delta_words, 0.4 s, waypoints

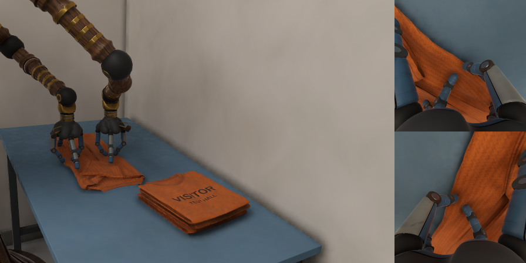R -364 669 1725, 0 100 0, -98 0 -22, 21, tips 0 -20 179, 146 0 158, 0 20 179, -146 0 158. L -532 668 1617, -1 100 0, -84 -1 -54, 23, tips 0 21 179, 146 0 157, 0 -22 179, -146 0 158. Base. Camera 1489, 2 30 96, 100 -7 0

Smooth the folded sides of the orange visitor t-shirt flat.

R down 2 near 1 tipaway 0 open 6t500497501i500500500m500502501r500500500 L left 12 near 8 tipaway 0 close 1t500500500i500500500m500502500r500500500 B500500500
